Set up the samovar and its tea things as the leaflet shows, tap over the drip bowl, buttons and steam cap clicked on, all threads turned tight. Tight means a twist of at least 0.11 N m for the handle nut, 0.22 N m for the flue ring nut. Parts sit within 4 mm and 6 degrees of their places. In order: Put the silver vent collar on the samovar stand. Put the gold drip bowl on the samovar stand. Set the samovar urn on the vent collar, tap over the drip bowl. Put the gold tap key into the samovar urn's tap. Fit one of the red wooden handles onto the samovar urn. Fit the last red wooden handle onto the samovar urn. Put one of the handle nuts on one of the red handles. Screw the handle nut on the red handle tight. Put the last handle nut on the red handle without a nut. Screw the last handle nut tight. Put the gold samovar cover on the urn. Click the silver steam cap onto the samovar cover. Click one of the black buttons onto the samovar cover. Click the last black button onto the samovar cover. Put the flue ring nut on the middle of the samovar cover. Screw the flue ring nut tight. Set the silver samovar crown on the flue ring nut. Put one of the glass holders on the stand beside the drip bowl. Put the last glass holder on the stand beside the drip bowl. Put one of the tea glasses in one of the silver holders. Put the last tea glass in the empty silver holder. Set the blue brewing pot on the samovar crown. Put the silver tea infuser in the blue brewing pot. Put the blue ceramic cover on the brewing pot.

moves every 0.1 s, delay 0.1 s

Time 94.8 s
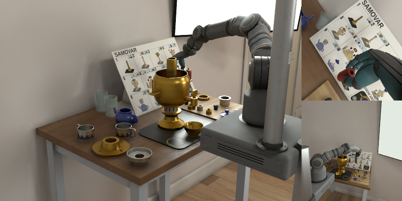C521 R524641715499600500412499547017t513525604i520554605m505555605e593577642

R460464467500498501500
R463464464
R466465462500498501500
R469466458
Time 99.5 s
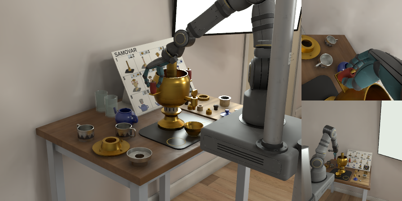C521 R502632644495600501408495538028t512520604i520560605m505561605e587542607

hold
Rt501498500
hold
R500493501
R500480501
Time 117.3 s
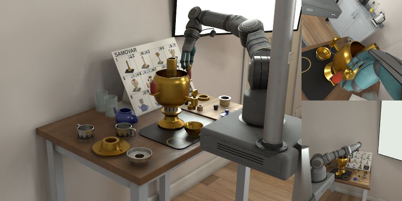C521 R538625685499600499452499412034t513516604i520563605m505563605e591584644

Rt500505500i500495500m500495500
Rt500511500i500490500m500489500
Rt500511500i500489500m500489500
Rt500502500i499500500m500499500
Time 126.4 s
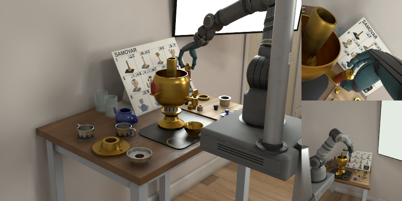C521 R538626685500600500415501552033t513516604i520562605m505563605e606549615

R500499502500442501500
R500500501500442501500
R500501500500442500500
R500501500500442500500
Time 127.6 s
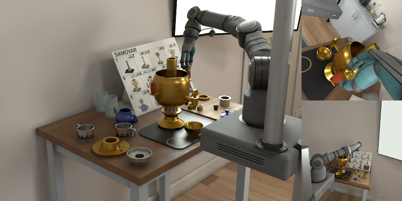C521 R538625685499600499452499412033t513516604i520562605m505563605e590585645

Rt500507500i500493500m500493500
Rt500505499i500498499m500498499
Rt501509497i499498498m500498498
Rt501515495i499495498m500495497
R500500500501512500500t501514496i499494499
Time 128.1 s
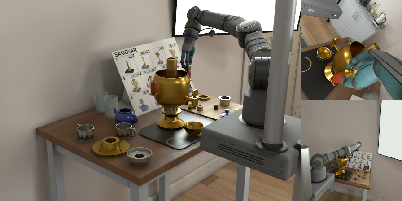C521 R538625685500600499452499412019t513524604i520556604m505556604e590585645

R500499500501533500500i499493499e539482492
R500499499500551500500t501510498i499494499m500496499
R500498499500560500500t501509498i499495499m500497499
R500499499500562501500t502510497m499496499
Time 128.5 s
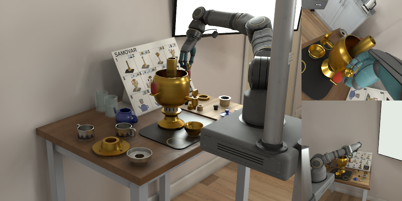C521 R538626685500600500420500440018t512524604i520555605m506555604e606577640

R500499499500562501500t502513496i499494498
R500499499500562501500m499495498
R499499499500562501500t502515496i499492498m500494498e494443453
R499500500500562500500
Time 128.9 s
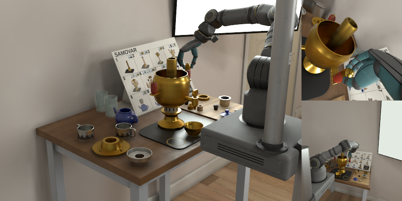C521 R538626685501600500400501505017t512525604i520555605m505555604e615565629

R500501500500562500500
R500499500500551500500
R500498500501530501500
hold
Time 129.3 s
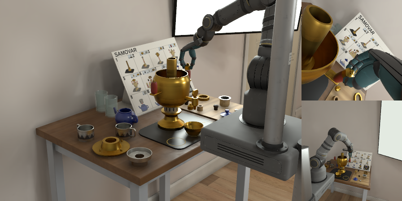C521 R538626685500600499430501572017t511525604i520555605m505555604e601546612

Rt504514496m500493498
Rt504509498i499495499m500496499
hold
Rt501505499i500497499m500498499
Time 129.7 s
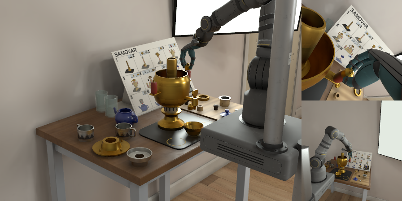C521 R538626685499600500438500578017t512525604i520555605m505555605e597544609

Rt499501500i500499500m500500499
Rt499500500i500501500m500501500
Rt499499500i500502500m500502500
Rt500498500i500502500m500502500
Rt500498500i500503500m500503500
Rt500493500i500505500m500506500
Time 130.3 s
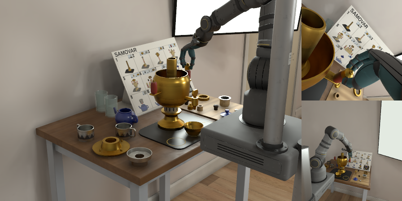C521 R538625685500600500438500578022t512522605i520557605m505557605e597544609

Rt501494500m500505501
hold
Rm500501500
Ri500501500
hold
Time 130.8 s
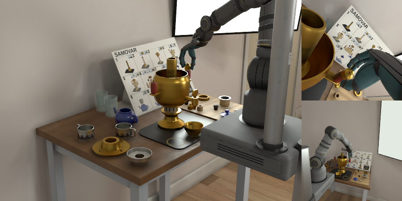C521 R538625685500600500438500578033t512516605i520562605m505562605e597544609

R500500501500496500500
R499500501500490500500
R499501500500477500500
R499500500500461500500
R500499501500449500500e548546543
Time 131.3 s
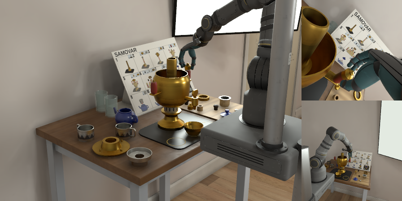C521 R537626685500600500424500565034t512516605i520563605m505562605e606549616

R501498502500443501500
R500499501500442501500
R500501501500442501500
R500501501500442500500
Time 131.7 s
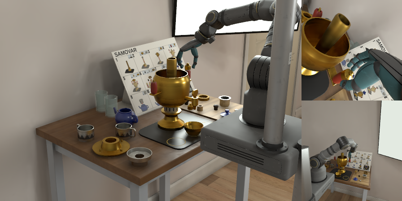C521 R538625685500600500400500510034t512516605i520563605m505562605e615564628

R500501500500442499500
R499501500500442499500
R499501500500442499500
R499501499499453499500
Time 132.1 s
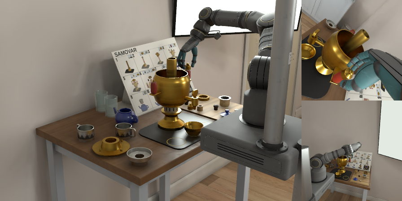C521 R538625685499600501420500440034t512516605i520563605m505562605e605579641

R499500498499472499500
hold
hold
Rt500506500i500494500m500495500
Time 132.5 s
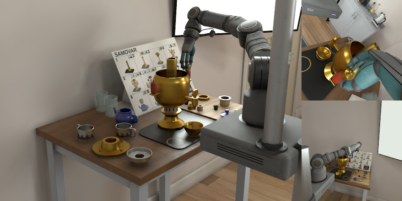C521 R538626685499600499452499412034t512516605i520563605m505562605e591585645

Rt500512500i500489500m500489500
Rt500505500i500495500m500496500
Rt501506498i499497499m500498499
Rt501510497i499498499m500498499
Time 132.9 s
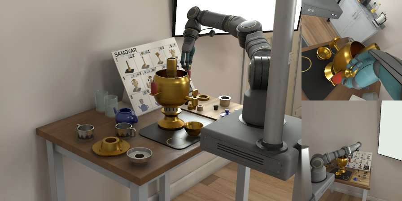C521 R538626685499600500452499412021t512522605i520555605m505556605e590585645

Rt502516495i499494498m500494498
R500499499500501500500t501514496
R501499498500502500500t501514496i499493498m500493498
R501499498500515500500t501514496
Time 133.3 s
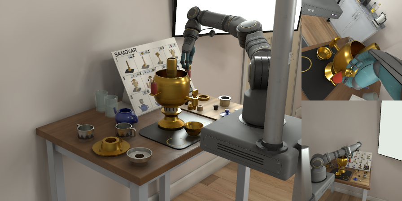C521 R538626685500600500451499413017t513525604i520554605m505555605e591585645

R501499499500535500500e542482490
R501499500500552500500t501512497i499495499m499495498
R501499499500560500500t501514496
R501499499500562500500t502515496i499494499m499494498
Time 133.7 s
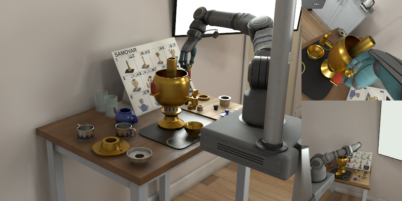C521 R538626685500600500424500435017t513524604i520554605m505555605e603580642

R500499499500562500500i499494498
R500499499500562501500e513448456
R500499500500562501500
R500500500500563500500
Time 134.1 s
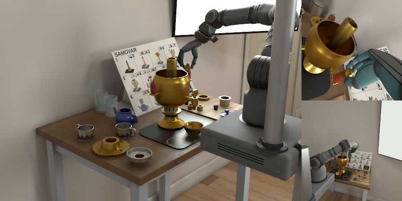C521 R538626685500600500400501507017t513525604i520554605m505555605e616565629

R500501500500563499500
R500499500501551500500
R501497501502530501500
R501498501501511501500
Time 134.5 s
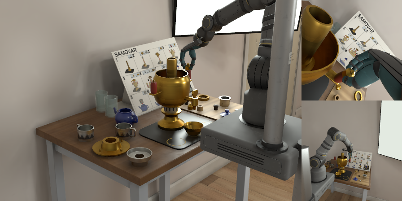C521 R538626684501600499433501574016t513526604i519554605m504555605e600545611

Rt501511497i500495499
Rt500508497i500496499m501495498
R500498501t499508497
Rt500504499i499498499m500498499
Rt500501500i499500500m499500500
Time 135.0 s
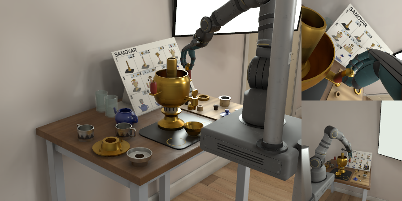C521 R538626684500600500440500580019t513524604i520555605m505556605e597543608

Rt500500501i500501500m499501500
Rt500499500i500502500m500502500
Rt500499500i500502500m500503500
Rt500498499i500503500m500503500
Rt500493499i500506500m500505500
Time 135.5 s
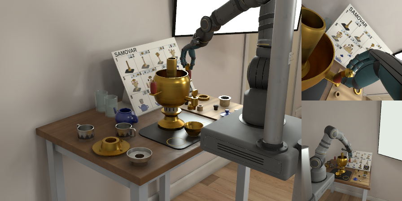C521 R538625685500600500440500580023t513522605i520557605m505558605e597543608

hold
Rt500495500m501503500
hold
R500500500500497500500
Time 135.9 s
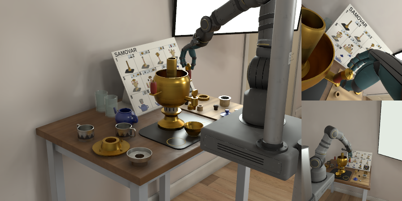C521 R538625685500600500440500580033t513516604i520562605m505562605e597543608

R499501501500490500500
R499501501500477500500
R499501501500460500500
R500499501500448500500e551547543
